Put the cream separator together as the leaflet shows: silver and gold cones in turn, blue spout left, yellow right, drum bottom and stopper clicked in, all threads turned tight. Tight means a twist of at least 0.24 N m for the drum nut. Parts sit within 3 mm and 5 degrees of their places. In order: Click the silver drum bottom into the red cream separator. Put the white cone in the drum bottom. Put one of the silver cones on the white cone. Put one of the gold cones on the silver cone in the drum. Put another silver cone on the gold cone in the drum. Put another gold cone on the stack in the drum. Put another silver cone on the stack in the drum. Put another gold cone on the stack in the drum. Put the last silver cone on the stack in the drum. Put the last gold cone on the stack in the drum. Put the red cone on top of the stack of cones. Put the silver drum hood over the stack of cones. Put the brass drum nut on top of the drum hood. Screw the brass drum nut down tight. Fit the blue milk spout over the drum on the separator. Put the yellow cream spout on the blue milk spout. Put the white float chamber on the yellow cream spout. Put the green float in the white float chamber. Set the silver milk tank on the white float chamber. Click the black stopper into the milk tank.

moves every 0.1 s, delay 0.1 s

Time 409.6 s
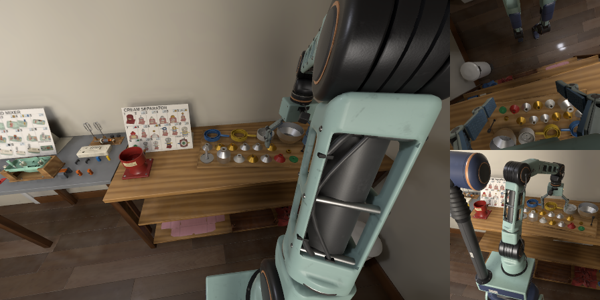C543 R553600371500600501401500489138e528506290

hold
B503501500
B512505500
B524510501
B536514501
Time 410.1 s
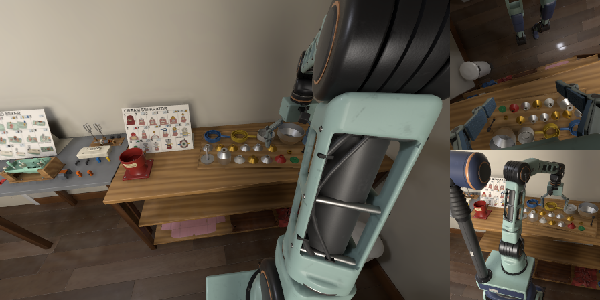C543 R553600371500600501401500489138e527506290

B545518501
B552521501
B557523502
B560524502
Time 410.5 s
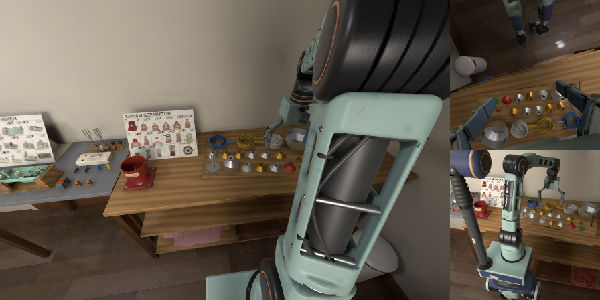C543 R553600371500600501401500489138e528506290

B559523502
B555522501
B549520501
B541516501
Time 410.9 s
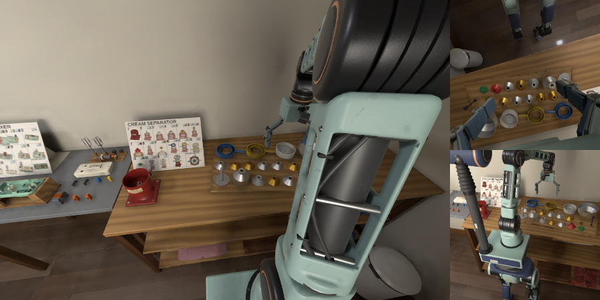C543 R553600371500600500401500489138e528506289

B532512501
B520508501
B509504500
hold
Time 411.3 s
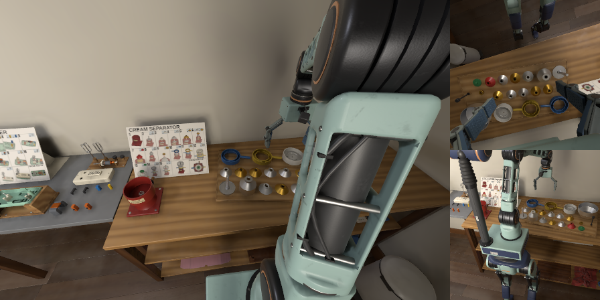C543 R553600371501600500401501489138e528506289

hold
hold
hold
hold
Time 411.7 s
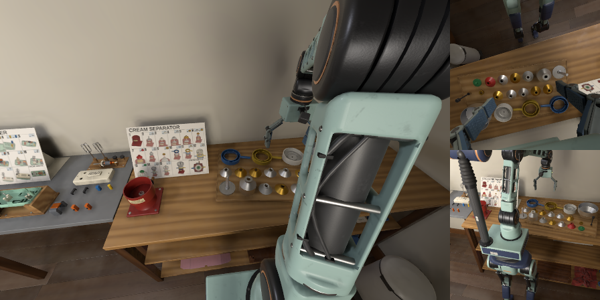C543 R553600371500600501401500489138e528506290

hold
R492507501500505500500
R483514503500511500500
R477519505500514500500
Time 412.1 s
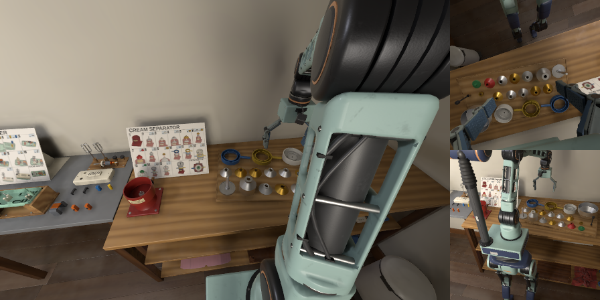C543 R550603371500600501400500497138e527506290

R475521505500516500460
R473523505500517500460
R472523505500517500460
R473523505500517500460
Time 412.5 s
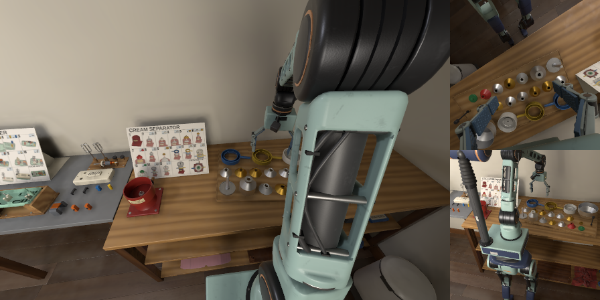C543 R538613373501600500402501522115e523508294

R473522505500517500460
R473523505501517500460
R473523505501517500460
R473523505500518501464
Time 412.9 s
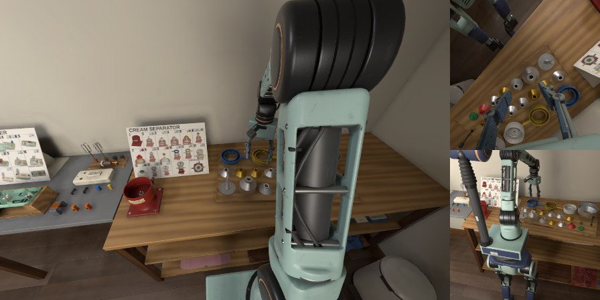C543 R527623376501600500411501546057e518510299

R473522505500517501500
R473522505501517500500
R473522505500517500500
R474522505500517500500
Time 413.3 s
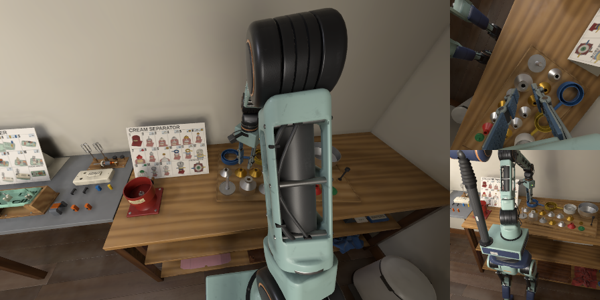C543 R515633378501600500426501568035e512514305

R473523506501518500500
R473523505501517500500
R474522505500516501500
R477519504500514501500
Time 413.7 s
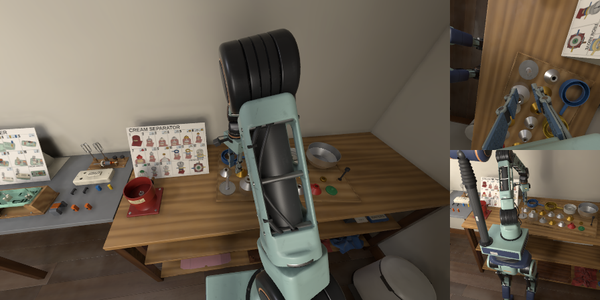C543 R503643380501600500446501584035e504519311

R482515503501512500500
R490508501
R497503500500502501500
hold
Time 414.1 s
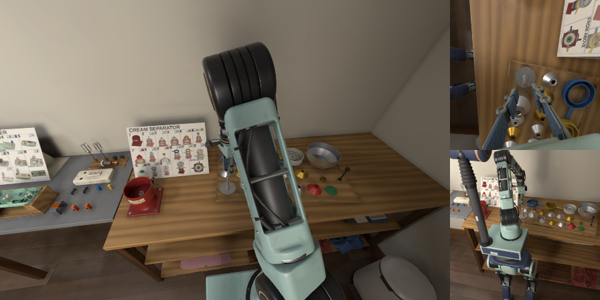C543 R498647381500600500456500590035e500522312

hold
hold
hold
R500509500
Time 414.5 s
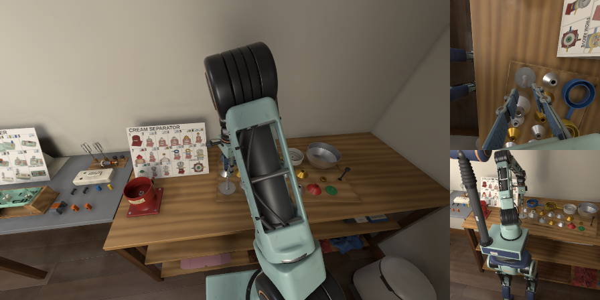C543 R498647381500600500456500590035e500522312

R499519500
R498527500
R499529500
R500524499
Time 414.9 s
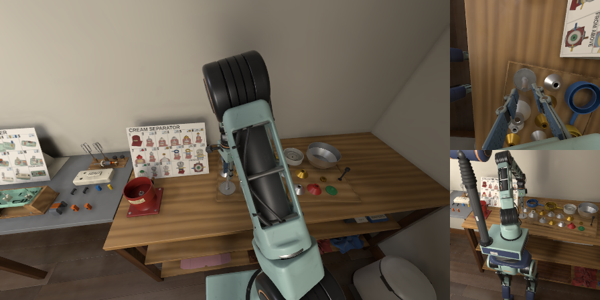C543 R498657381500600500456500590035e499527317

R500517500
R499508500
R500503500
hold
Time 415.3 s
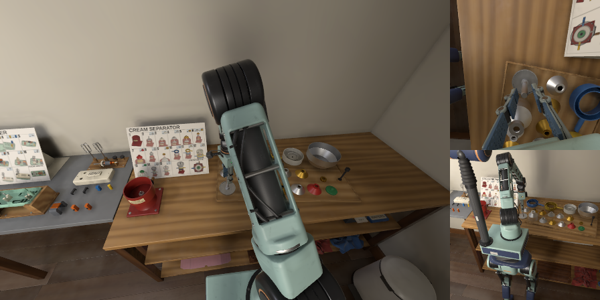C543 R498662381500600500456500590035e498529320

R500500500500500500464
hold
hold
hold
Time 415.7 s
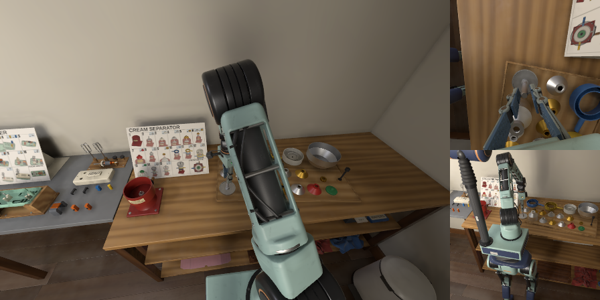C543 R498662381500600500456500590015e498529320

hold
hold
hold
hold
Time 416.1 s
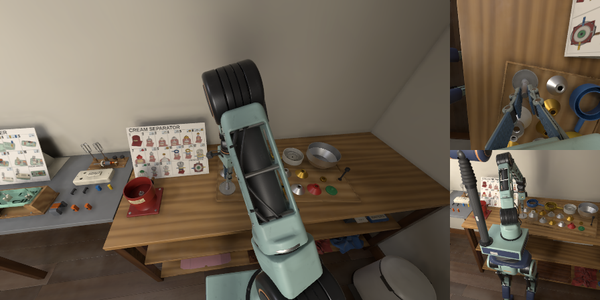C543 R498662381500600500456500590015e498529320

R497488499
R491476499
R478467496
R466465494
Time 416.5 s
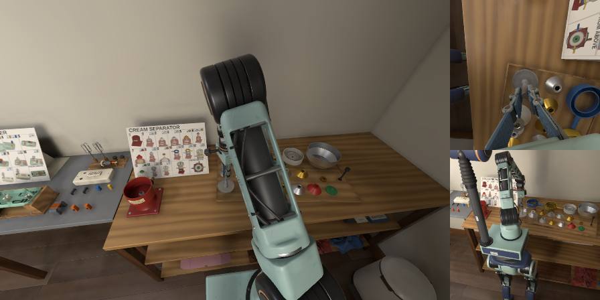C543 R493653380500600500456500590015e497525315

R457467493
R453471492
R452476492500500500500
R449478491
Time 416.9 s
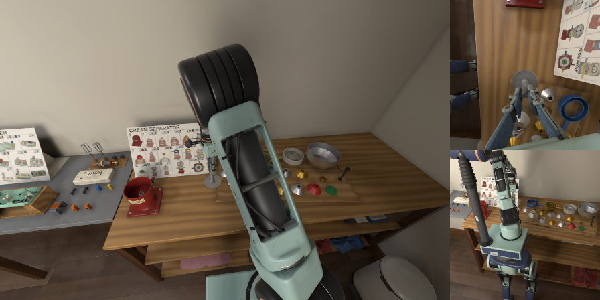C543 R473641376500600500456500590015e491521306

R448480491
R449482491
R448484491
R448484491
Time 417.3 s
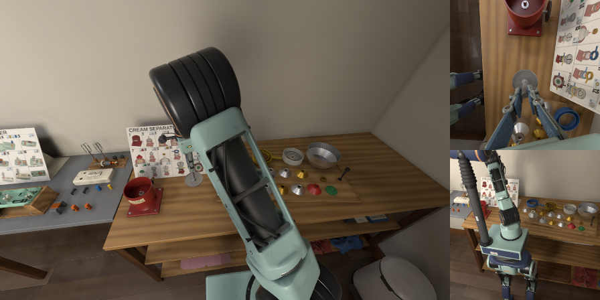C543 R451633372500600500456500590015e484523301

R447484491
R447485491
R448486491
R447487491
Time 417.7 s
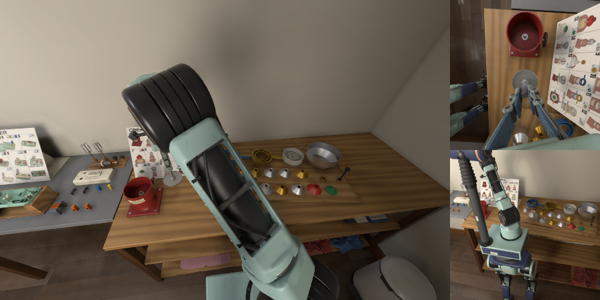C543 R428626368501600500456501590015e475528300

R446489491
R446493491
R447499491
R451505492
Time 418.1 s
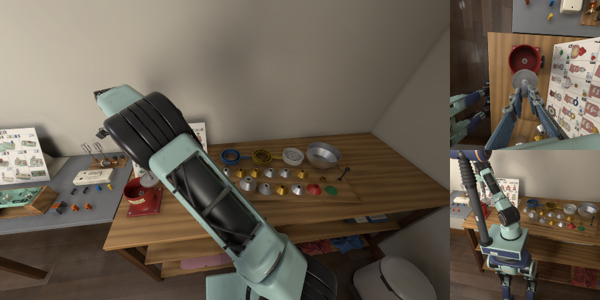C543 R404623364501600500456501590015e465539302

R465512494
R481516498
R494511500
R499503500
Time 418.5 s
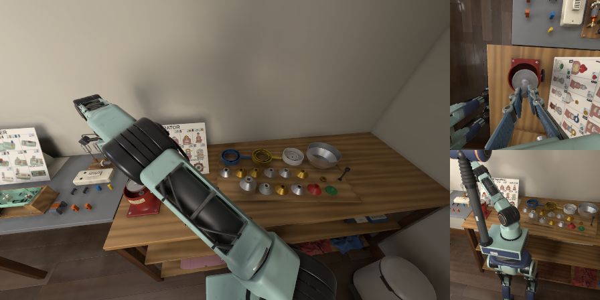C543 R394629362500600500456500590015e459548303

hold
hold
R499506499
R498514497
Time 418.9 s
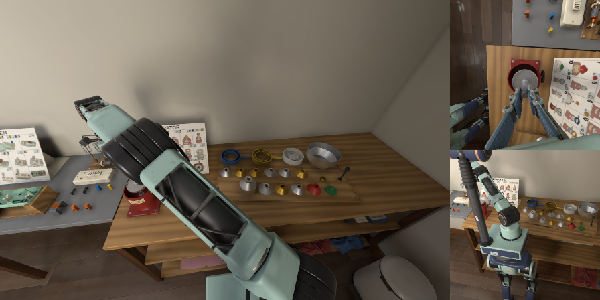C543 R394629362500600500456500590015e459548303

R498521497
R499523499
R500520499
R500513499
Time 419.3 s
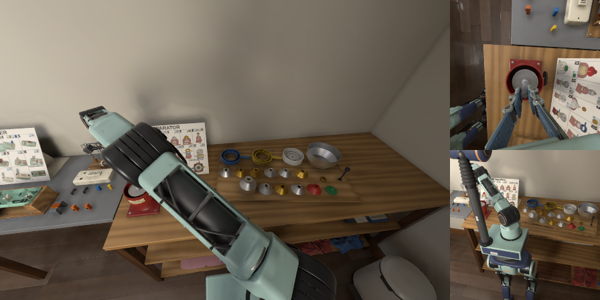C543 R394639361500600500456500590015e458551303

R500506499
hold
hold
hold
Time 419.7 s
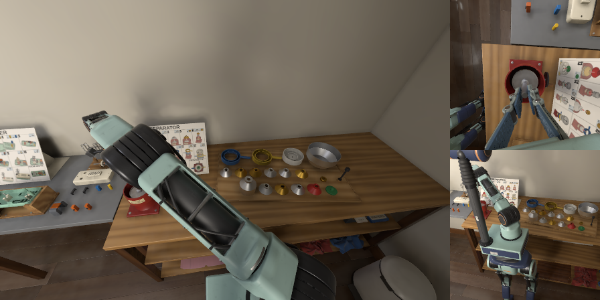C543 R393641361500600500456500590015e457551303

hold
hold
R500502500
R500504500
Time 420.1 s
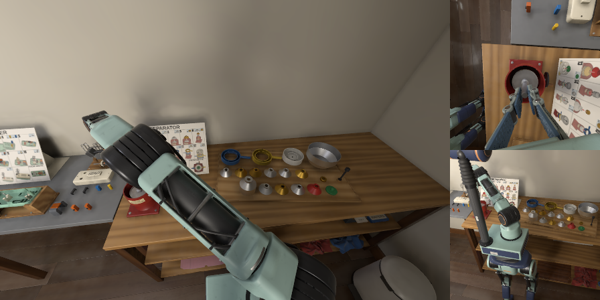C543 R393641361500600500456500590015e457551303

R500505500
R500505500
R500505500
R500505501
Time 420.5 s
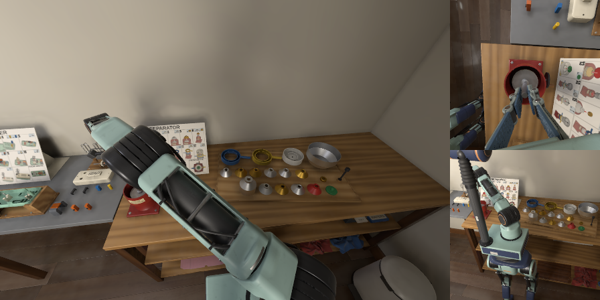C543 R393643361500600500456500590015e457552304

R500505500
R500504500
R500506500
R500509501
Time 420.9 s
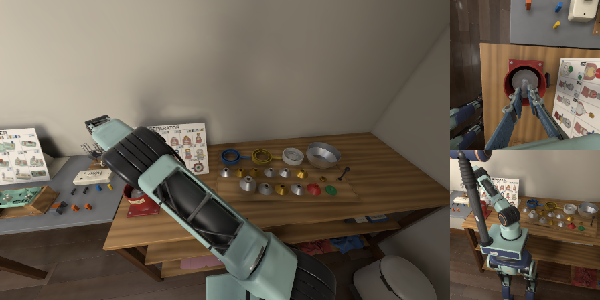C543 R393644361500600500456500590015e456553304

R500511500
R500513500
R500515500500500499500
R501518500
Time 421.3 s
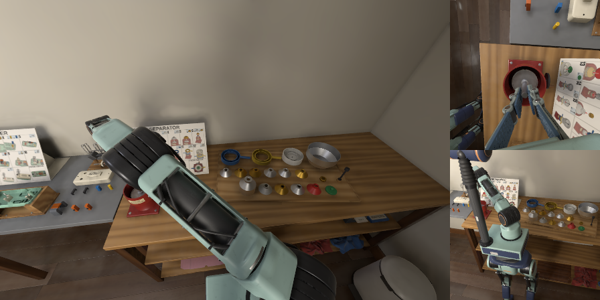C543 R393645361499600501456499590015e456553304

R500519501
R500519501
R500519501
R501519501
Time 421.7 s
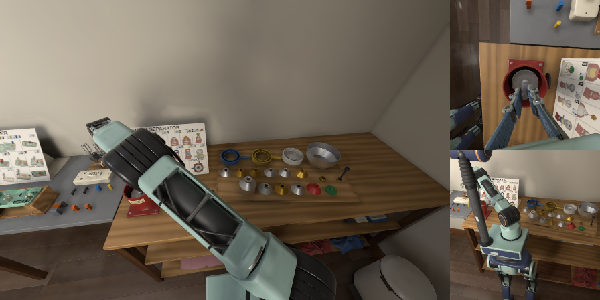C542 R393647361499600500455499590015e455554305

R501518501
R499500501
hold
R500498501
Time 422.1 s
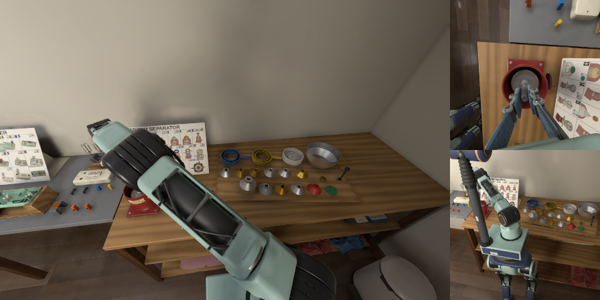C543 R394648360501600500456500590015e456554304

hold
hold
hold
R501497500
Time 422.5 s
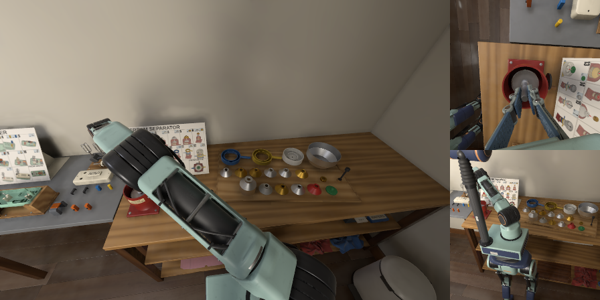C543 R393648361500600500456500590015e456554304

hold
R501496500
hold
hold
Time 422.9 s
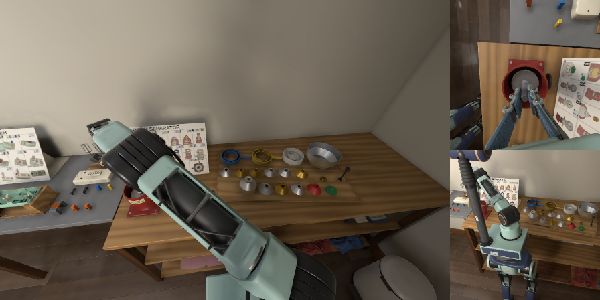C543 R394648361500600500456500590015e456554304

R501499500
hold
hold
hold
